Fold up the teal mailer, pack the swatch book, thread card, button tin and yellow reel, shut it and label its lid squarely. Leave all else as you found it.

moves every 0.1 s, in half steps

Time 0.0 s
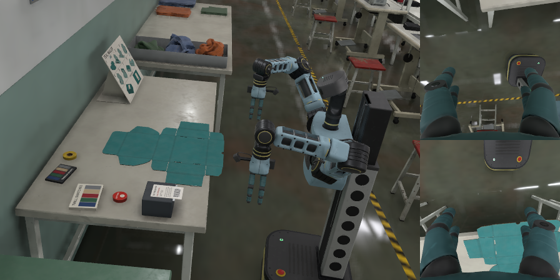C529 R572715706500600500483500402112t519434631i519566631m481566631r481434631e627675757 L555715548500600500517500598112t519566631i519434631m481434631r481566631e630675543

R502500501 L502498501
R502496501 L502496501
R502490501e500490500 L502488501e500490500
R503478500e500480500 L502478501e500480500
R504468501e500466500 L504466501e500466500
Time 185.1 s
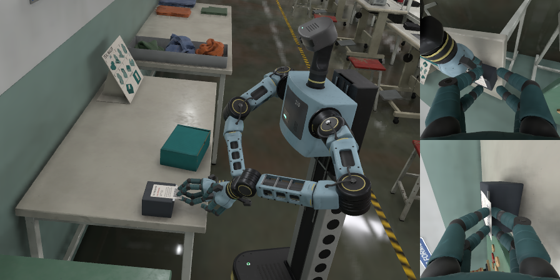C529 R491740570403524505524597499000t519492631i519507632m481508632r481493632e540679628 L516728542452574547481544412022t518519631i519481631m481480631r481519631e611670486

Rt500510495i500483490m500484491r500517490
Rt500513494i500478487m500479488r500522487
hold
R503494503
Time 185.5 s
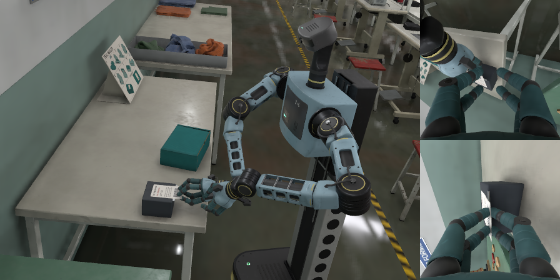C529 R491740570403524505524597499000t519494630i519505630m481506630r481494631e540679628 L516728542452574547481544412022t518519631i519481631m481480631r481519631e611670486

R503488503500500497500
R502480501499500492500
R500472503499500489500
R499462502500500487500
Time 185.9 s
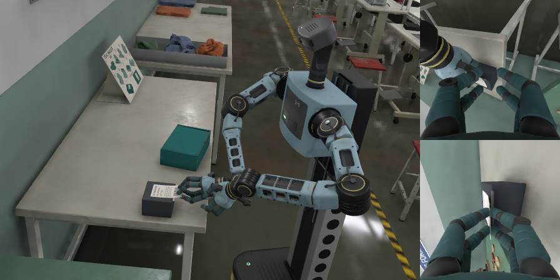C529 R491738570404527505527596498000t519494630i519505630m481505630r481494631e538677629 L516728542452574547481544412022t518519631i519481631m481480631r481519631e611670486

R497454503499500486500
R494436501499500486500
R492422504499500489500
R495418503501500493500
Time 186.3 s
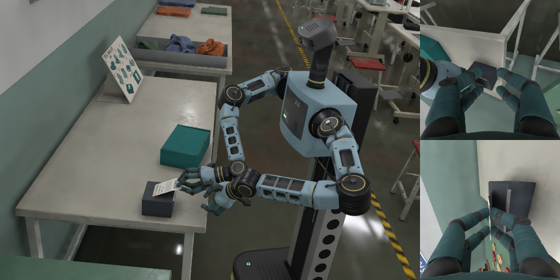C529 R490728570407536505536593498000t519494630i519505630m481505630r481494631e533668633 L516728542452574547481544412022t518519631i519481631m481480631r481519631e611670486

R497424503
R502434501
R502444501
R502464501
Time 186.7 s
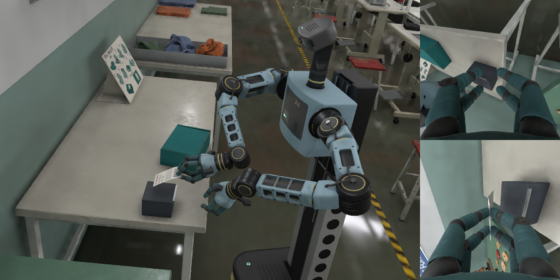C529 R490716571408538505538593498000t519494630i519505630m481505630r481494631e531661636 L516728542452574547481544412022t518519631i519481631m481480631r481519631e611670486

hold
R500494503
hold
hold
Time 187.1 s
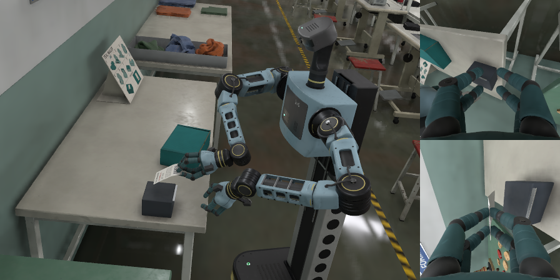C529 R490714570407538505537593498000t519494630i519505630m481505630r481494631e531660636 L516728542452574547481544412022t518519631i519481631m481480631r481519631e611670486

R517504527498498496500 L487496516486512501500t500495500i500505500m500506500r500495500
R534510553498494493500 L471492533471528504500
R551514580499490489500e474466561 L453486552455546505500t500495500i500505500m500506500r500495500
R556518592500490487500e479456558 L440484564448556504500t500495500i500505500m500506500r500495500
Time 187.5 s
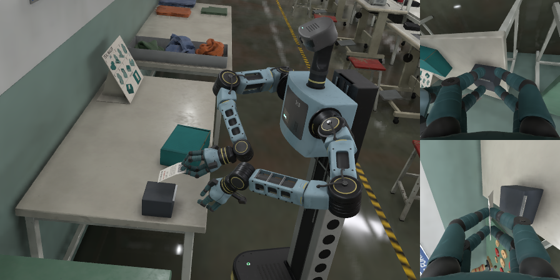C529 R494715577409541501541591499000t519494630i519505630m481505630r481494631e528657642 L512727546457580543468531411013t518514631i519485631m481485631r481515631e603674488

R554516585500492487500e484462551 L433482569443564503500t500495500i500505500m500506500r500495500
R544512569500494490500 L432482571443568500500t500495500i500505500m500506500r500495500
R529508544501496493500 L433482569446572497500t500495500i500505500m500506500r500495500
L432484571448574494500t500495500i500505500m500506500r500495500
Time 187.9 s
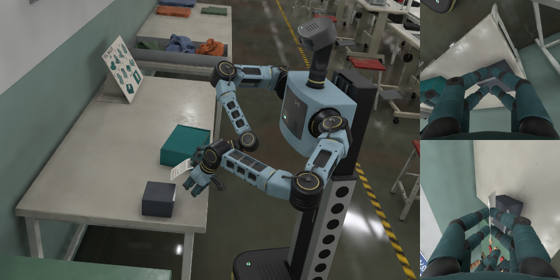C529 R502718589411546497546589501000t519494630i519505630m481505630r481494631e525652651 L502725556470590531438506422003t518509631i519490631m481491631r481510631e578678498

L433484572454576491500t500496500i500505500r500495500
L433484572458578489500t500499500i500502500m500503499r500498500
L435484571460576486500t500496498i500506497m500507497r500494497
L438484566466572485500t500495498i500507497r500494497
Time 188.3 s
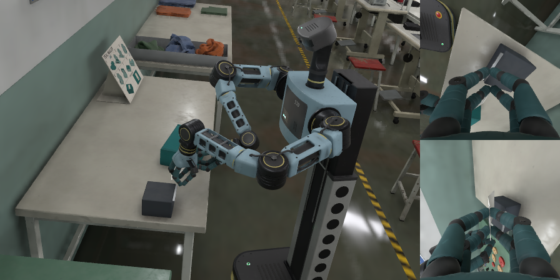C529 R503718590412547497547588501000t519494630i519505630m481505630r481494631e525652651 L488723569489599512407494464000t518506631i519493632m481495632r481508631e557673519

L450486555473560486500
L463490542482546488500
L480494525489528494500
hold
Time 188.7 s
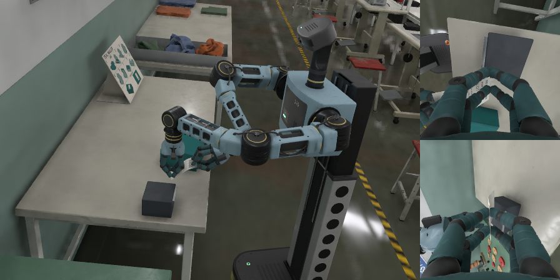C529 R502718591412547497547588501000t519494630i519505630m481505630r481494631e525652651 L481721577500600501400500495000t518505631i519493631m481495632r481507631e548667539

L499498502499504502500t500497498i500506497m500506497
L501500498r500495498
Li500505497
Lt500497499i500505498 B500499499
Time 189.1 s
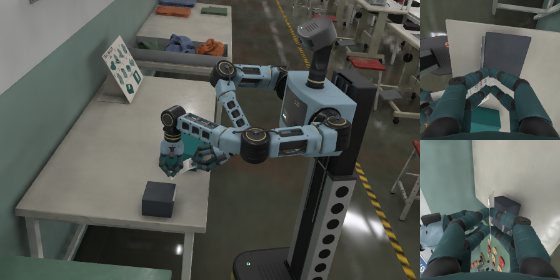C529 R503718590412547497547588501000t519494630i519505630m481505630r481494631e525652651 L480721577500600500400500497000t518506631i519493631m481495631r481507631e548667540

Rt500511495i500481489r500522487 Lm500505498 B499493495
Li500505498 B498480486
Lr500496498 B497466475
Lt500498499 B495454466
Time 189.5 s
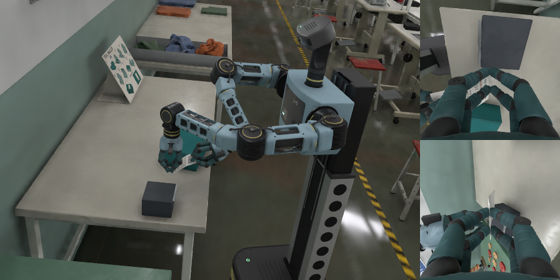C529 R501718601412547501547588500000t519494630i519505630m481506630r481495631e526652663 L478721589499600501400499501000t518506631i519493631m481495631r481507631e544667551

Li500504498 B494446459
B493440456
B493439455
Lm500504498 B493442457
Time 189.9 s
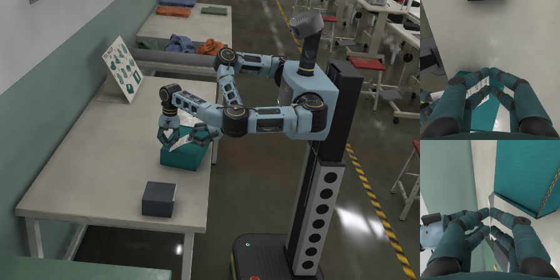C529 R499718638412547510547588494000t519494630i519505630m481506630r481495631e531652699 L475721628500600500401500512000t518506631i519493631m481495631r481508631e535667585

B494449461
Lr500496498 B495458468
B497469477
B498483487
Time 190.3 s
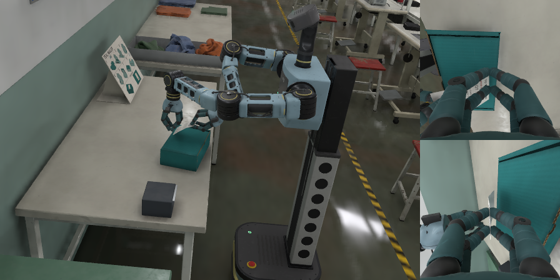C529 R501718674414547520546588489000t519494630i519505630m481506630r481495631e539652726 L476721668500600500403500523000t518506631i519493631m481495631r481508631e531667612

hold
Lm500504498
hold
hold
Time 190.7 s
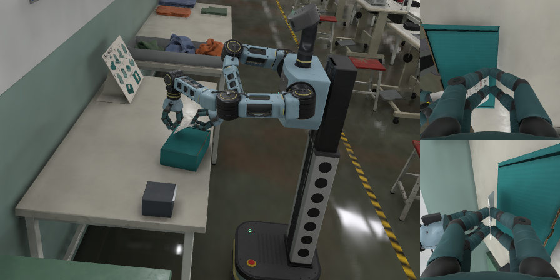C529 R501718674414547521546588489000t519494630i519505630m481506630r481495631e539652728 L476721668500600501403500524000t518506631i519493631m481495631r481508631e531667614

hold
Lr500497498
hold
Lt500498499
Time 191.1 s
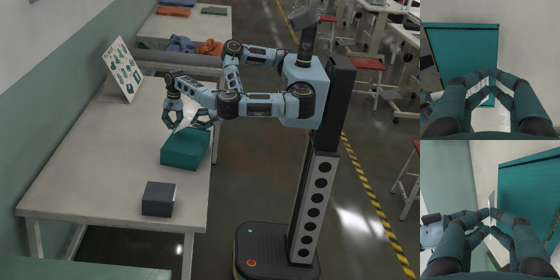C529 R501718676414547521545588489000t519494630i519505630m481506630r481495631e539652728 L476721669500600500403500524000t518506631i519493631m481495631r481508631e531667615

Lm500503498
hold
hold
R506520499 L511508514i500503498
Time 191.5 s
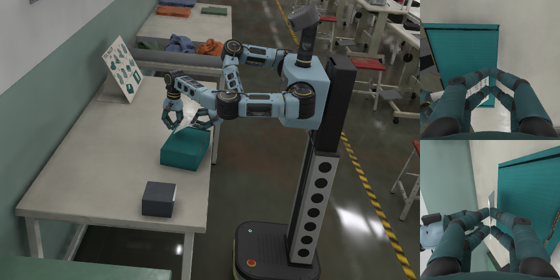C529 R501718675414547521546588489000t519494630i519505630m481506630r481495631e539652728 L476721669500600500403500524000t518506631i519493631m481495631r481508630e531667614

R507542498 L518518528
R511554496 L527532546
R514550496 L531540554t500499499
R515538497 L532550547
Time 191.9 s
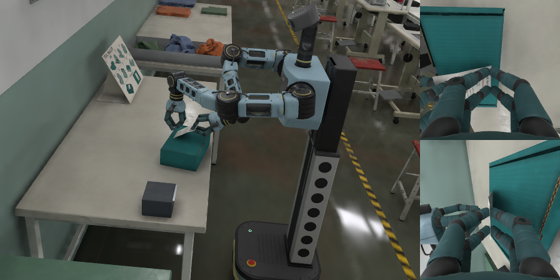C529 R502726675414547521545588489000t519494630i519505630m481506630r481495631e539657725 L479726675500600500403500524000t518506631i519493630m481495630r481508630e532669618

R513526497 L530554532500500500500
R507514498 L526554516t500498499
L519548505
L513536500
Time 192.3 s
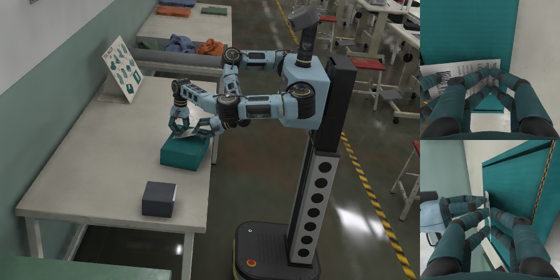C529 R504730675414547521545588489000t519494630i519505630m481506630r481495631e539660724 L484735679500600500403500524000t518506630i519493630m481495630r481508630e533674621

L510526498
Lt500495498i500509496m500509496r500491497
Lt500488494i500520489m500519489r500480490
Lt500481489i500529481m500528481r500471482
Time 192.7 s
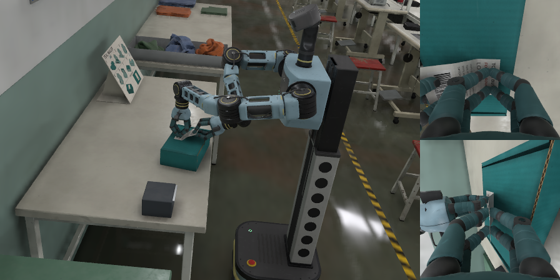C529 R504730675414547521545588489000t519494630i519505630m481505630r481495631e539660724 L485736679499600500403499524000t518505629i519494630m481496630r481506629e533675620

Lm500528481
Lm500528481
Li500529482
Lm500529481
Lt500481490r500471482
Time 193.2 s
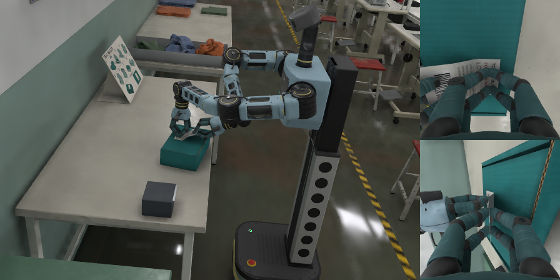C529 R504730674414547521545588489000t519494630i519505630m481505630r481495631e539660724 L485736679499600500403499524000t518504629i519495629m481496629r481506629e533675620

R497498500
hold
hold
R498500499 L501518498
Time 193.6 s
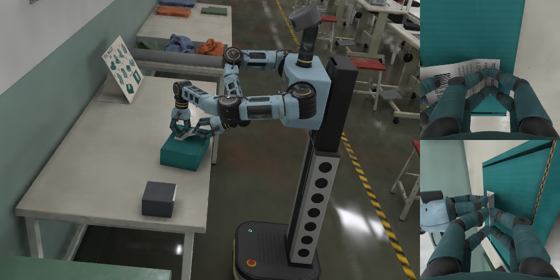C529 R504729675414547521545588489000t519494630i519505630m481505630r481495631e539660724 L485736679499600500403499524000t518504629i519494630m481496630r481506629e533675620

hold
hold
Rt500505498i500490495m500490495r500512494
Rt500499500i500499500m500499500r500499500
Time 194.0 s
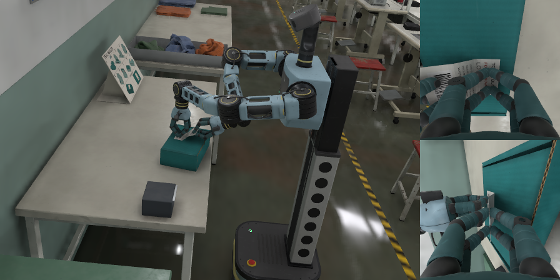C529 R504729675414547521545588489000t519494630i519505630m481506630r481494631e539660724 L485736679499600500403499524000t518504629i519494630m481496630r481506629e533675620

Rt500498500i500502500m500502500r500498500
Rt500496500i500504500m500504500r500496500
Rt500490500i500512500m500512500r500489500
Rt500486501i500517500m500518500r500485500
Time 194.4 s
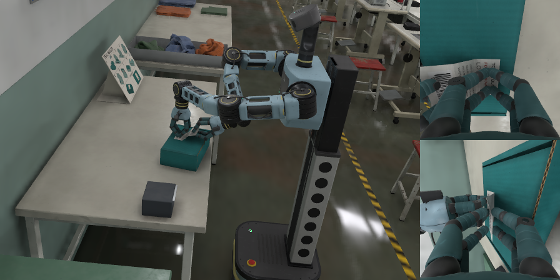C529 R504729674414547521545588489010t519486630i519512631m481512630r481487631e539660724 L485736679499600500403499524000t518504629i519494630m481496630r481506629e533675620

Rt500490501i500513500m500518500r500488500
Ri500507500m500515500
Rm500510500
Rt500499500
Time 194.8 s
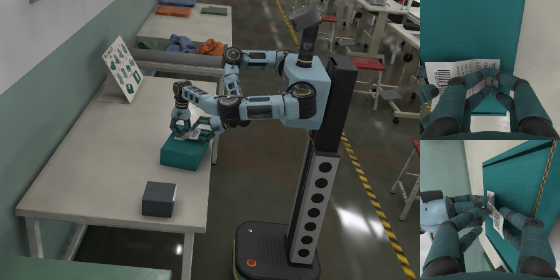C529 R503729674414547521545588489028t519479631i519523631m481528630r481478631e539660724 L485736679499600500403499524000t518504629i519494630m481496630r481506629e533675620

R500500500i500499500m500502500
R503498500m500500501
R507498498m500498501
R507496498i500498500m500497501
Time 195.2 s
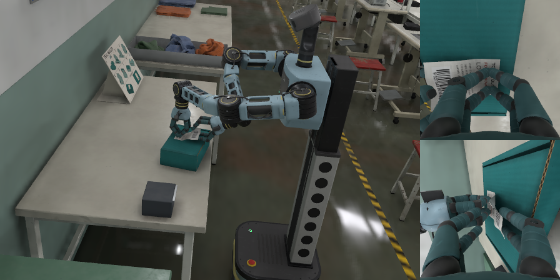C529 R504729674414547521545588489029t519478631i519523631m481528631r481478631e539660724 L485736679499600500403499524000t518504629i519494630m481496630r481506629e533675620

R508496496m500496500
R507496498m500496500
R510496498m500496500
R513494497i500501500m500496499
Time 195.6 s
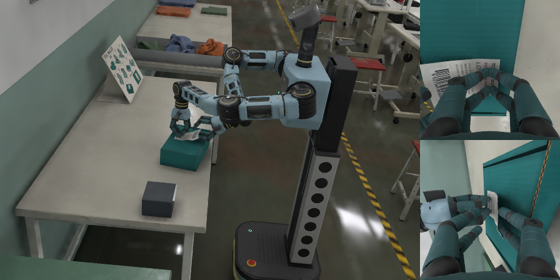C529 R505728674414546521545589489027t519478631i519521631m481525632r481478631e539659724 L485736679500600500403499524000t518504629i519494630m481496630r481506629e533675620

R514494496i500501500m500496499
R515492494m500496498
R516494493m500495498
hold
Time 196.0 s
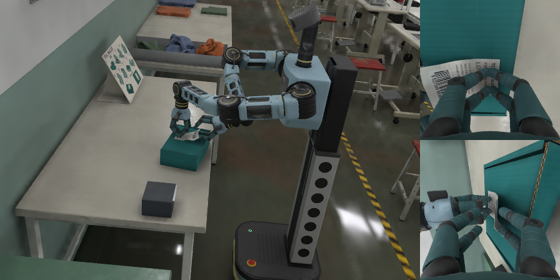C529 R506728674414546522545589489028t519478631i519522631m481524632r481478631e539659723 L485736679500600500403500524000t518504629i519494630m481496630r481505629e533675620

Rm500495498
Rm500495497
Rm500495497
hold
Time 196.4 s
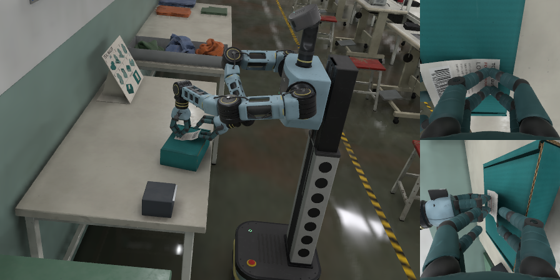C529 R508727673414546521545589489028t519478631i519522631m481520630r481478631e539659723 L485736679500600500403499524000t518504629i519494630m481496630r481505630e533675620

R503498500m500501500
R502498501m500503501
R506498499
R506496499m500502501
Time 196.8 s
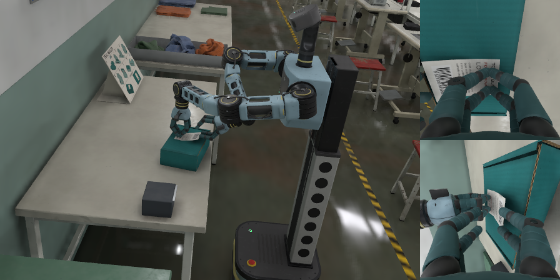C529 R509727673414547521545588489028t519478631i519522631m481521630r481478631e539659723 L485736679499600500403499524000t518504629i519494630m481496630r481505630e533675620

R507496498
R507496498
R507496498e501490493
R508496499e502488488
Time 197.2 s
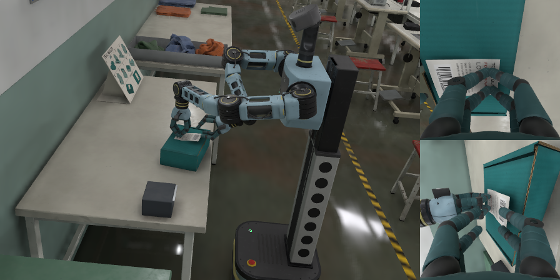C529 R510726673414547521545588489028t519478631i519522631m481522631r481478631e539659723 L485736679499600500403499524000t518504629i519494630m481496630r481505630e533675620

Re502488488
R503498500
hold
hold
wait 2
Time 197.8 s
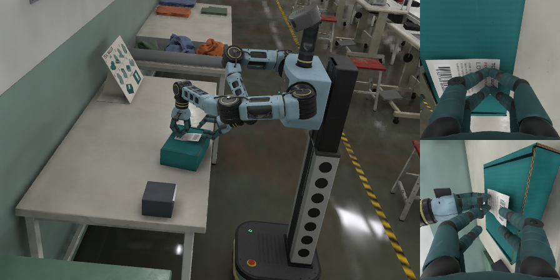C529 R511726673414547521545588489028t519478631i519522631m481522631r481478631e539657721 L485736679499600500403499524000t518504629i519494630m481496630r481505630e533675620

R514498521 L500502497r500472483
R528494541 L503486497t500489494i500520488m500520488r500481489
R541492570 L514474496t500505500i500501498m500500498r500500498
R547490585 L532466492500500503500t500515501i500487501m500485501r500513501
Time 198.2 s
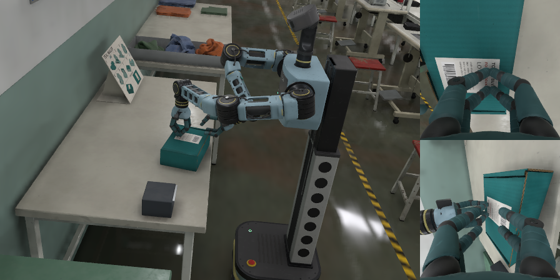C529 R515725681414547520546588489028t519478631i519522631m481522631r481478631e539656726 L485734679500600500403500524000t518507630i519494629m481494630r481507630e532674619

R547492585e503478554 L557472487t500515501i500485501m500484501r500515501
R540494571 L574484483502500504500
R524496543 L569500482500500503500r500507501
L557512484
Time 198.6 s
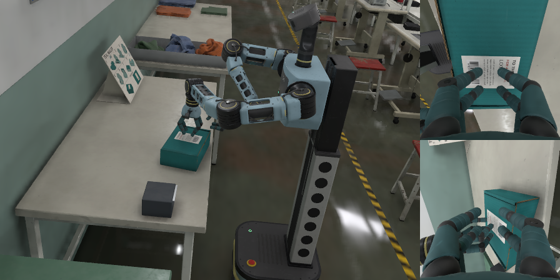C529 R521724692414547520546588489028t519478631i519522631m481522631r481478631e539652734 L497732676496600501403496524024t518520631i519480631m481480631r481520631e532674608

R503500505 L533524491500500500500
L517530495
L507528498
L504522498
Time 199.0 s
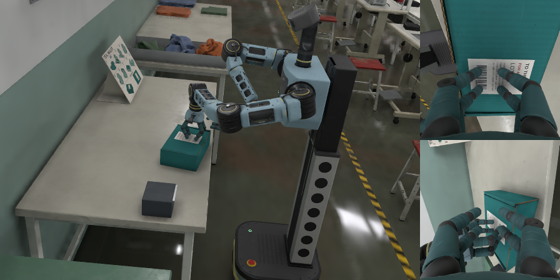C529 R521724692414547521546588489028t519478631i519522631m481522631r481478631e540652734 L499736675497600501403497524025t518520631i519479631m481479631r481521631e533677605

L503512500
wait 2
Li500499501
hold
R504502498t500494500i500506500m500506500r500494500 L502504501t500508501i500492501m500492501r500506500
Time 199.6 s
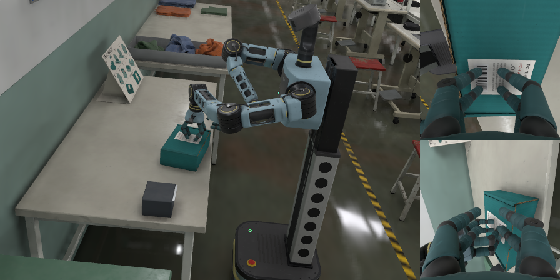C529 R521724692414547521545588489028t519478631i519522631m481522631r481478631e540652734 L500736675497600501403496524025t518520631i519480631m481480631r481521631e533677605

R522512495t500491500i500509500m500509500r500491500 L502482501t500512501i500486501m500486501r500512500
R542522490 L501454498t500512500i500484500m500484500r500514500
R554526487e495526455 L496424486i500491500m500490500r500508500
R553522486e499516445 L488408467t500501500i500498500m500498500r500502500
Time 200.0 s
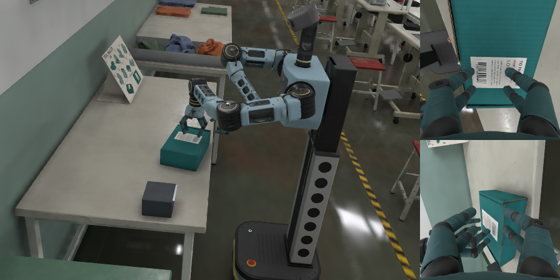C529 R527727691414547521545588489045t519469631i519531631m481531631r481469631e539656730 L499728674497600501403496524051t518533631i519466631m481466631r481533631e532674604

R536514491e501508457 L476412441t500499500i500502500m500502500r500499500
Re501500480 L463422418m500503500
L460434410i500502500
L463444416
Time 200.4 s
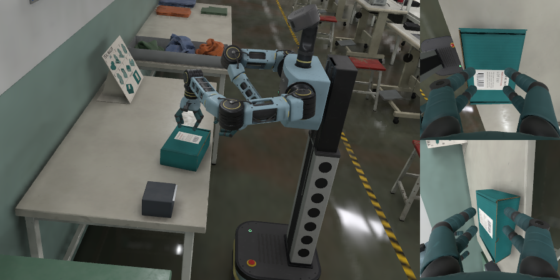C529 R530729689414547521546588489046t519469631i519531631m481531631r481469631e539657724 L493715661497600501403496524048t518532631i519468631m481468631r481532631e532668595

L470454432
L479466450
L489480473
hold
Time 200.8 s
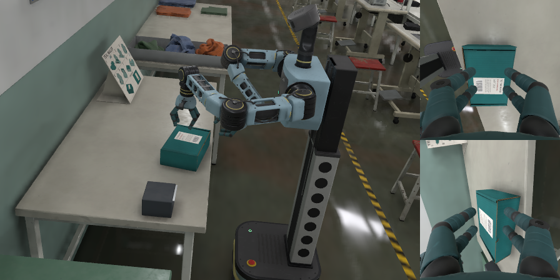C529 R530729689414547521546588489046t519469631i519531631m481531631r481469631e539657724 L489709652497600501403497524047t518532631i519469631m481468631r481532631e534665590

hold
hold
hold
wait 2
R504500501
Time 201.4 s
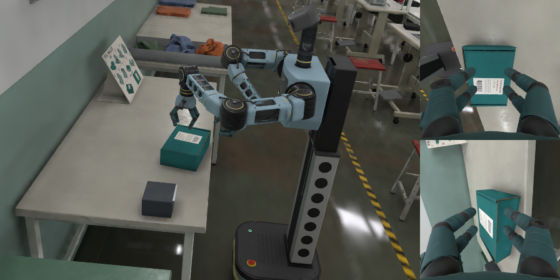C529 R530729690414547521546588489046t519469631i519531631m481531631r481469631e539657724 L489709652497600501403497524047t518532631i519469631m481468631r481532631e534665590

hold
R504500501
hold
hold
B496500500
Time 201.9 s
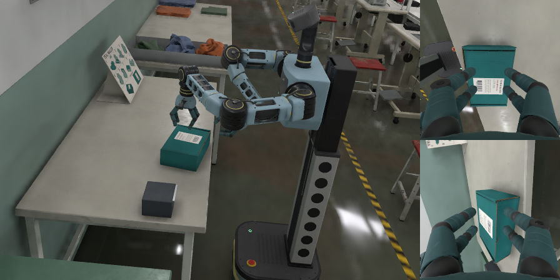C529 R531729690414547521546588489046t519469631i519531631m481531631r481469631e539657724 L489709652497600501403497524047t518532631i519469631m481468631r481532631e534665590

B483500500
B467500500
B455500500
B451500500
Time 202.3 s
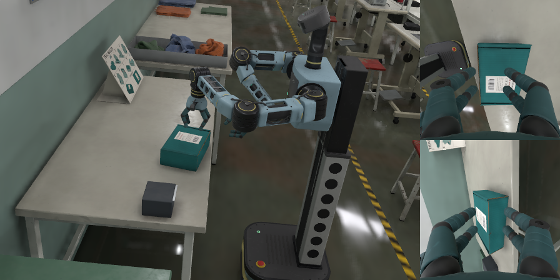C529 R542729689414547521546588489046t519469631i519531631m481531631r481469631e551657723 L500709652497600501403497524047t518532631i519469631m481468631r481532631e546665588

B456500500
L494504501 B469500500
B487500500
hold
